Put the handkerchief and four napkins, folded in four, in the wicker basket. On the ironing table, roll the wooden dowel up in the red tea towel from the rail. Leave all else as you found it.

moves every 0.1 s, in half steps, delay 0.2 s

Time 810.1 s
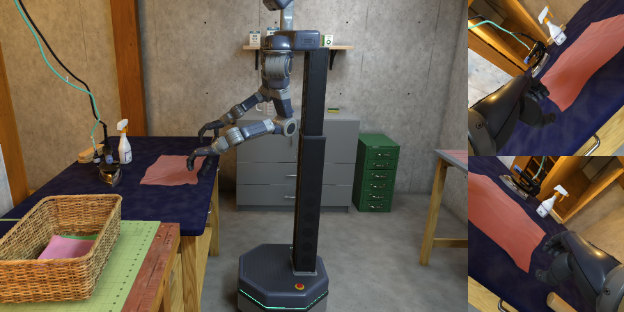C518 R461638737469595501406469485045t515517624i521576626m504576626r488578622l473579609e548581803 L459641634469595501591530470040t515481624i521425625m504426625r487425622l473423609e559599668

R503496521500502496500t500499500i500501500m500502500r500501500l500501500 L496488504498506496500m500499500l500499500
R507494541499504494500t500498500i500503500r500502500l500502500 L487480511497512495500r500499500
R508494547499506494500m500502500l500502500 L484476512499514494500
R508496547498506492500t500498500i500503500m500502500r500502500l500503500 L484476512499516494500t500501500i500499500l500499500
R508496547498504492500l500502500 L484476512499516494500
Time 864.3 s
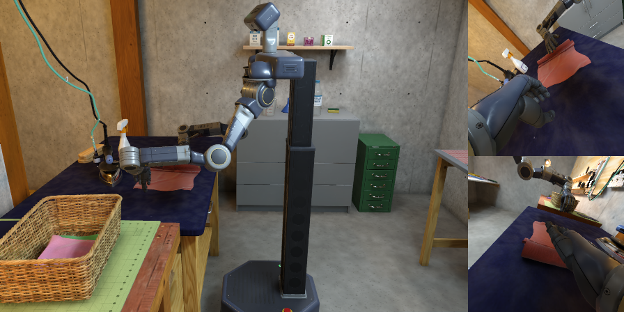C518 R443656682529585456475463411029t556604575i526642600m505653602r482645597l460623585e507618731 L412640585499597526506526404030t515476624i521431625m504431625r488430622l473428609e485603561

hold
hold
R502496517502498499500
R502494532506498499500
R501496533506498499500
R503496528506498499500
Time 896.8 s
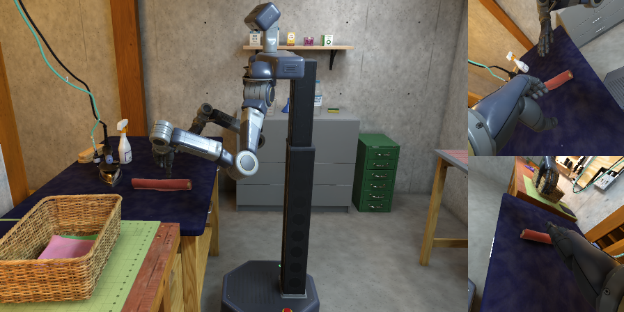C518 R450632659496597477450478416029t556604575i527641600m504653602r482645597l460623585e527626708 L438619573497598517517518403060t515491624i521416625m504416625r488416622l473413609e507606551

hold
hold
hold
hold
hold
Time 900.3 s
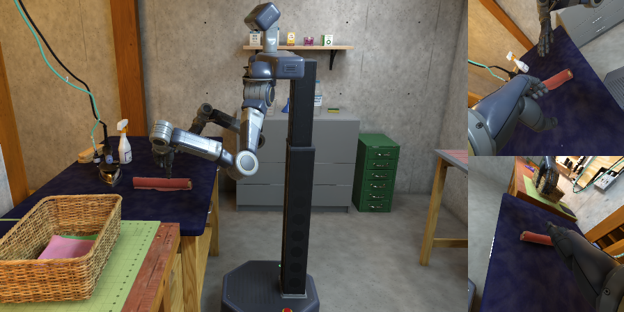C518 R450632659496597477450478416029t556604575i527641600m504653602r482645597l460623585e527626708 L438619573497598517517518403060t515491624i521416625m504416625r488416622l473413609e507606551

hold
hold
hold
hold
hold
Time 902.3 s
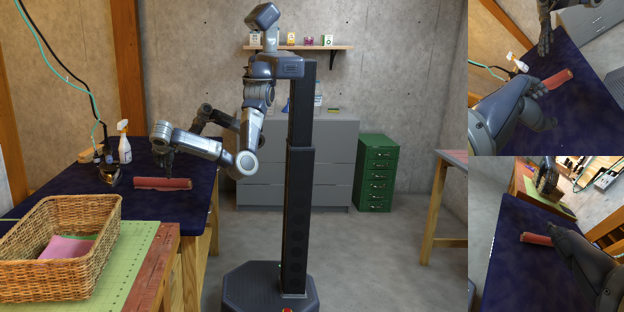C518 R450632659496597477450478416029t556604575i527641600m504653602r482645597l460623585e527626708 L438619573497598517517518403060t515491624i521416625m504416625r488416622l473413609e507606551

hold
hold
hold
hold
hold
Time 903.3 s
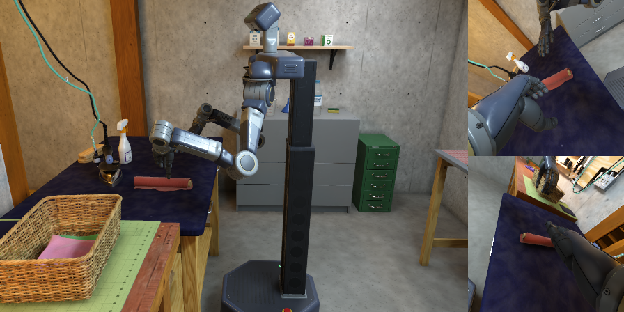C518 R450632659496597477450478416029t556604575i527641600m504653602r482645597l460623585e527626708 L438619573497598517517518403060t515491624i521416625m504416625r488416622l473413609e507606551

hold
hold
hold
hold
hold
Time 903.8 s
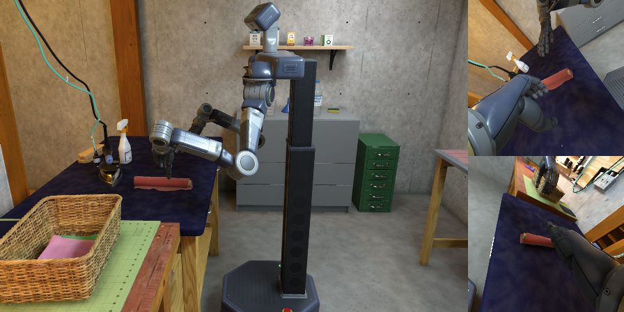C518 R450632659496597477450478416029t556604575i527641600m504653602r482645597l460623585e527626708 L438619573497598517517518403060t515491624i521416625m504416625r488416622l473413609e507606551

hold
hold
hold
hold
hold
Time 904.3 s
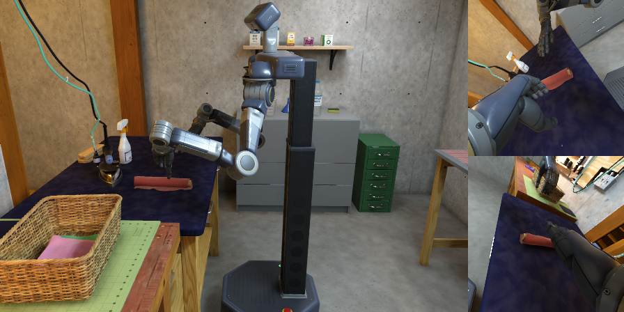C518 R450632659496597477450478416029t556604575i527641600m504653602r482645597l460623585e527626708 L438619573497598517517518403060t515491624i521416625m504416625r488416622l473413609e507606551

hold
hold
hold
hold
hold
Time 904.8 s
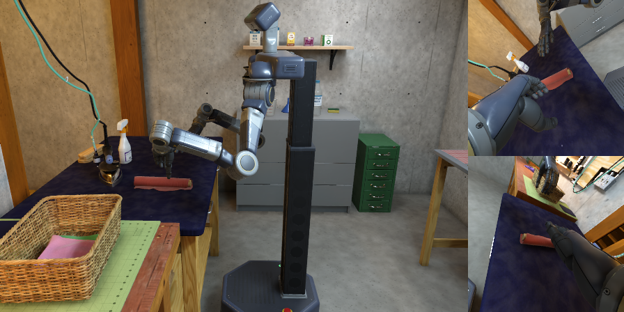C518 R450632659496597477450478416029t556604575i527642600m504653602r482645597l460623585e527626708 L438619573497598517517518403060t515491624i521416625m504416625r488416622l473413609e507606551

hold
hold
hold
hold
hold
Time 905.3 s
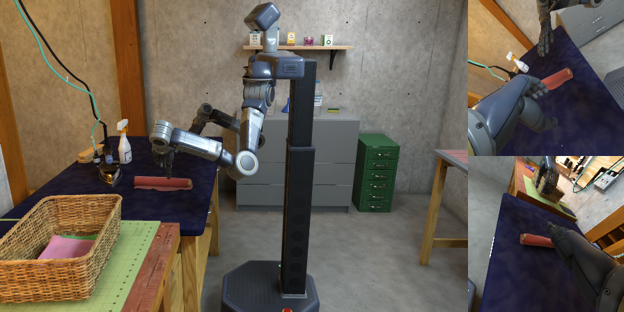C518 R450632659496597477450478416029t556604575i527642600m504653602r482645597l460623585e527626708 L438619573497598517517518403060t515491624i521416625m504416625r488416622l473413609e507606551

hold
Ri500502497
hold
hold
hold
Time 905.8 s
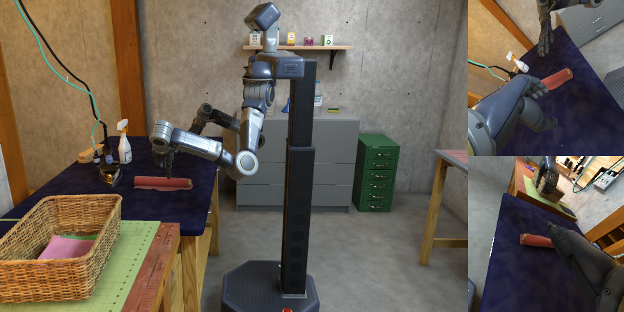C518 R450632659496597477450478416029t556604575i526641600m504653602r482645597l460623585e527626708 L438619573497598517517518403060t515491624i521416625m504416625r488416622l473413609e507606551

hold
hold
hold
hold
hold
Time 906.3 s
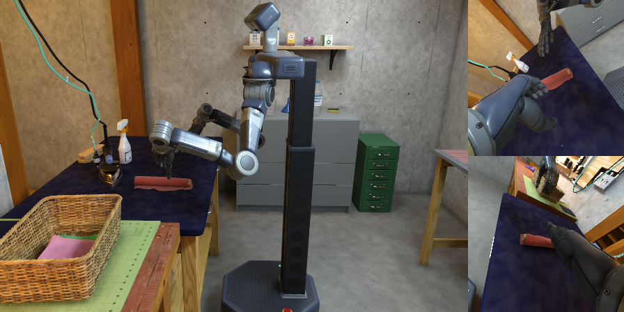C518 R450632659496597477450478416029t556604575i526641600m504653602r482645597l460623585e527626708 L438619573497598517517518403060t515491624i521416625m504416625r488416622l473413609e507606551

hold
hold
hold
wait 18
R495510489496494497500
R488520475494490492500
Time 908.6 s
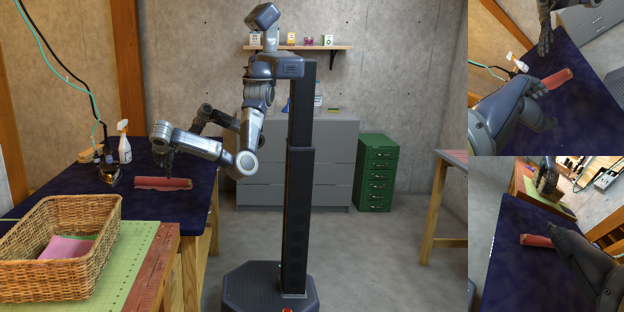C518 R450632659496597477450478416029t556604575i526641600m504653602r482645597l460623585e527626708 L438619573497598517517518403060t515491624i521416625m504416625r488416622l473413609e507606551

R486524471491488491500
R486524471490488494500
R489524472492488493500
R489522474492488493500
R489522478490488494500
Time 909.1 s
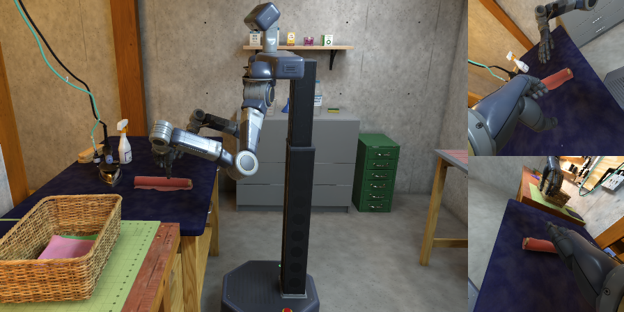C518 R446638651507595471458476412029t556604575i526641600m504653602r482645597l460623585e518625714 L438619573497598517517518403060t515491624i521416625m504416625r488416622l473413609e507606551

R488522479490488494500
R488522481492488493500
R489520483492488493500
R492520484491488491500e461488515
R492520484491488491500
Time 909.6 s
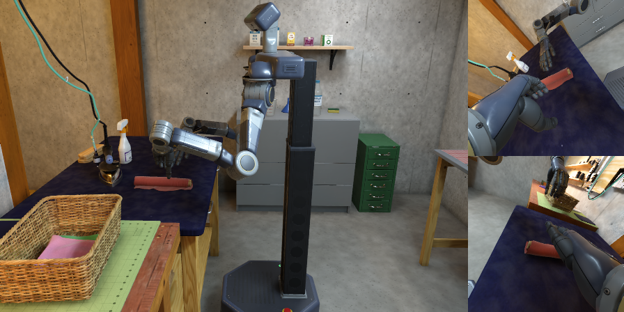C518 R443644644518592465467472410029t556604575i526641600m504653602r482645597l460623585e508623718 L438619573497598517517518403060t515491624i521416625m504416625r488416622l473413609e507606551

R492522488490488494500
R493520490490488494500
R494520492492488493500
R495518494492488493500
R496516496
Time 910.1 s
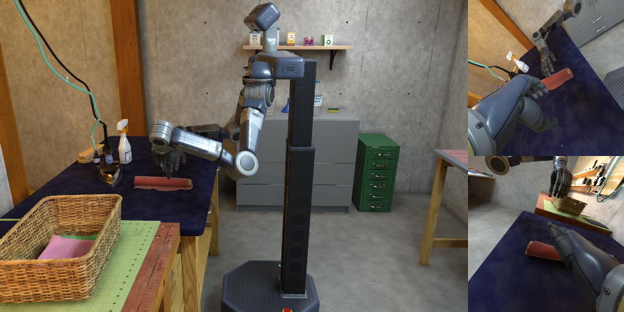C518 R441650640530587460476467409029t556604575i526641600m504653602r482645597l460623585e498619719 L438619573497598517517518403060t515491624i521416625m504416625r488416622l473413609e507606551

R496516497
R496516497500500500500
R497516499
R497516499
R499516498
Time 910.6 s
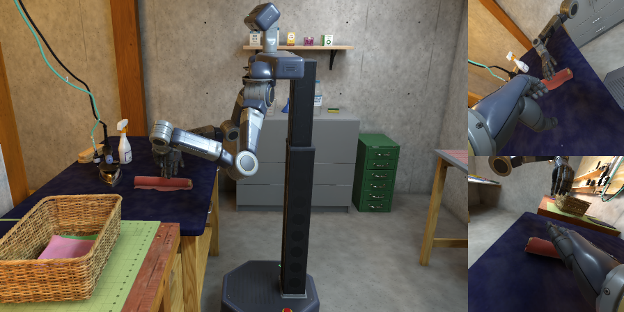C518 R439655639533585459478465409029t556604575i526641600m504653602r482645597l460623585e494618717 L438619573497598517517518403060t515491624i521416625m504416625r488416622l473413609e507606551

R500514500
R500512500
R500508500l500500501
hold
hold
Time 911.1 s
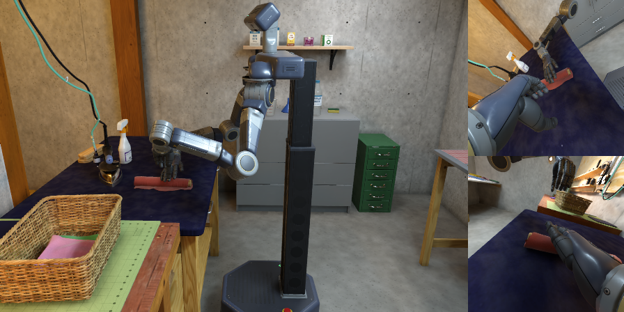C518 R439659638532585459478465409029t556604575i526641600m504653602r482645597l461624583e493617716 L438619573497598517517518403060t515491624i521416625m504416625r488416622l473413609e507606551

Rl498497503
Rl498497504
R504504503
Rl498497504
R504506503l498496504
R504506503
Rl497496504
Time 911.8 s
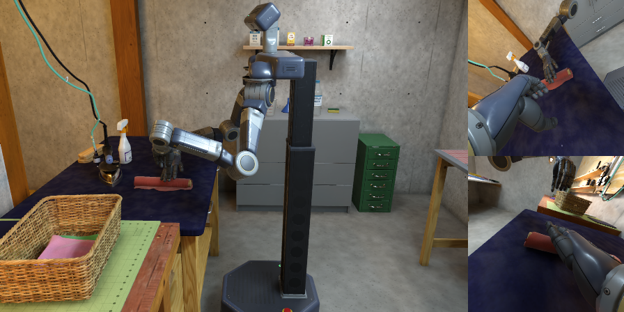C518 R438659638531585458478464409029t556604575i526641600m504653602r482645597l461624584e494617716 L438619573497598517517518403060t515491624i521416625m504416625r488416622l473413609e507606551

hold
R503506496l497496504
R502508490l497495504
R503508487
R504508489
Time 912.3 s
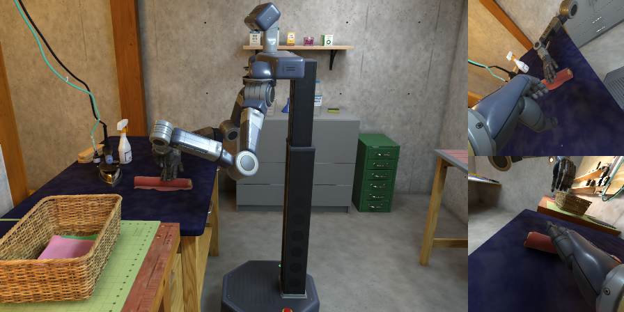C518 R438659638531585458478464409029t556604575i526642600m504653602r482645597l461624584e493617716 L438619573497598517517518403060t515491624i521416625m504416625r488416622l473413609e507606551

R502506490l497496504
R501506488l497496505
R503508487l497496505
R503508487
R503508487
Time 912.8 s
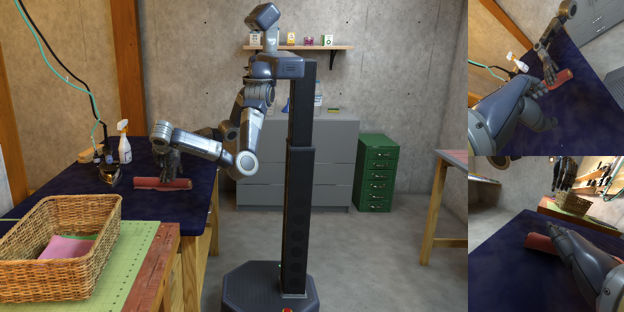C518 R438659633531586458479464409029t556604575i526642600m504653602r482645597l460623585e492617714 L438619573497598517517518403060t515491624i521416625m504416625r488416622l473413609e507606551

R504508489
R504508489l498496504
R504510489l499496504
R504510489
R504508489
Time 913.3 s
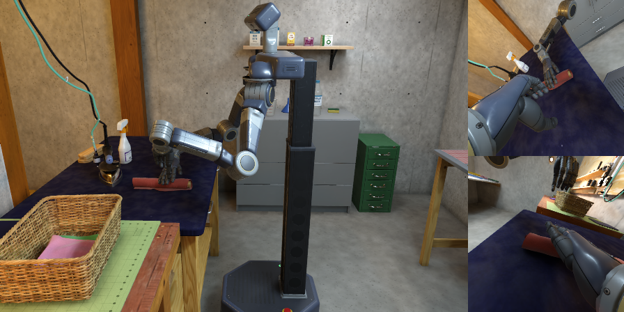C518 R438659630531586458479463409029t556604575i526642599m504653602r482645597l459622586e490616713 L438619573497598517517518403060t515491624i521416625m504416625r488416622l473413609e507606551

R505508487l499497503
R503508487
R503506487l499498502
R505506487
R504506485500500496500l499499501
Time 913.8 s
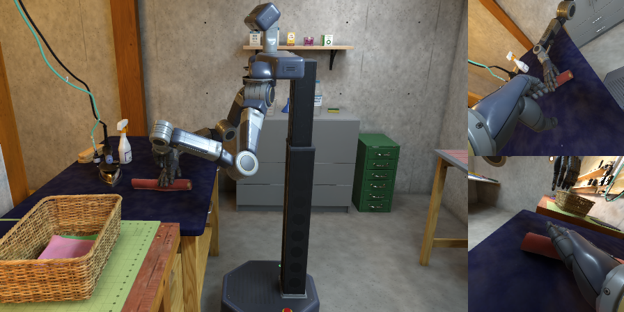C518 R437660626531586459478464409029t556604575i526642599m504653602r482645597l460621587e488615710 L438619573497598517517518403060t515491624i521416625m504416625r488416622l473413609e507606551

R504506485l500499501
R504504485
R504504485499502498500l500500501
R504504485l500501500
R504504485
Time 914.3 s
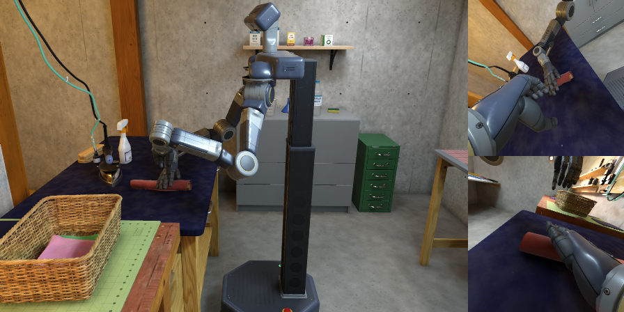C518 R437661621532585458478464409029t556604575i526642599m504653602r482645597l459621587e487615708 L438619573497598517517518403060t515491624i521416625m504416625r488416622l473413609e507606551

R504506485i500502497l501500499
R504506485498500496500l500501499
R504506485l500501498
R504506485l500501499
R504506485l500501498
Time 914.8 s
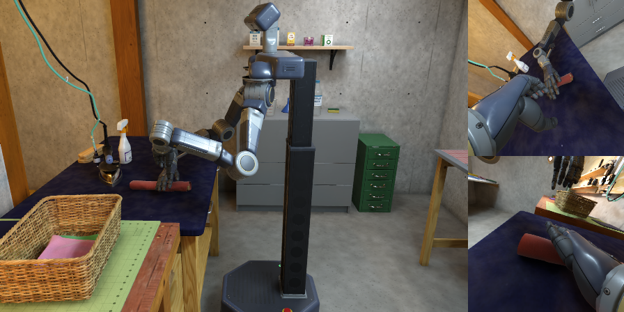C518 R437661616531585457477463410029t556604575i526641600m504653602r482645597l460623585e485614705 L438619573497598517517518403060t515491624i521416625m504416625r488416622l473413609e507606551

R504506485499500498500l500501498
R504504485l500501497
R504506485499502498500l500500497
R504506485l499501497
R504504485l499502495
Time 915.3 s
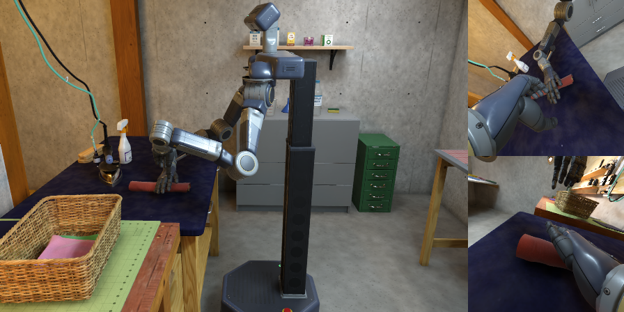C518 R436662611531585457478462410029t556604575i526641600m504653602r482645597l461623586e483613702 L438619573497598517517518403060t515491624i521416625m504416625r488416622l473413609e507606551

R505504491l499500498
Rl500499500
Rl500499502
Rl500499503
Rl501499503
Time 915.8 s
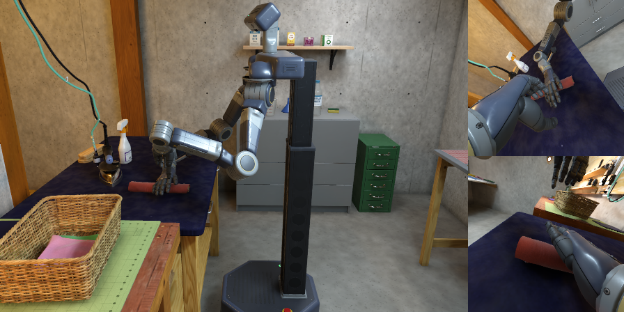C518 R436662608530585456477462410029t556604575i526641600m504653602r482645597l460623582e483612700 L438619573497598517517518403060t515491624i521416625m504416625r488416622l473413609e507606551

Rl501498503
R505502502l500500501
hold
R505500502
R505496502
R505494502
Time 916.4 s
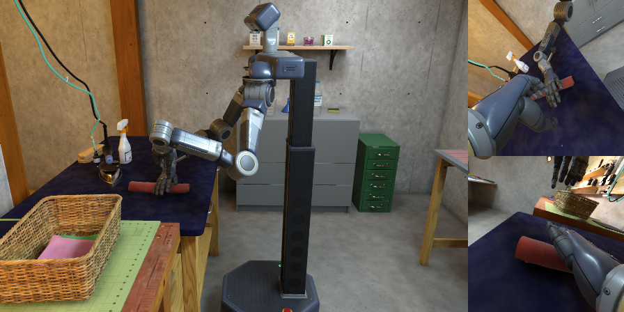C518 R436662608530585456477462410029t556604575i526641600m504653602r482645597l460623585e483612700 L438619573497598517517518403060t515491624i521416625m504416625r488416622l473413609e507606551

R504492500
R503490501
R502486504
R502480504
R504472503
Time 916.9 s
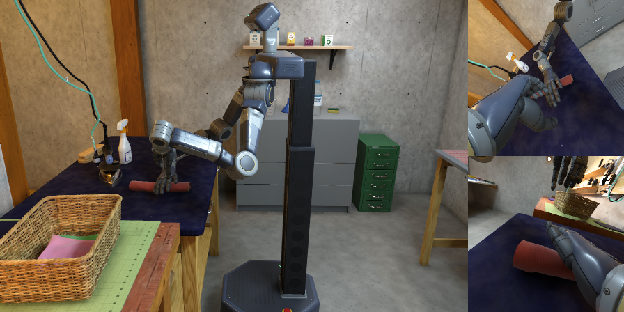C518 R437660608532584456477462410029t556604575i526641600m504653602r482645597l460623585e483612701 L438619573497598517517518403060t515491624i521416625m504416625r488416622l473413609e507606551

R502468504
R502468504
R503468505
R504472507501504502500
R506474508504508504500
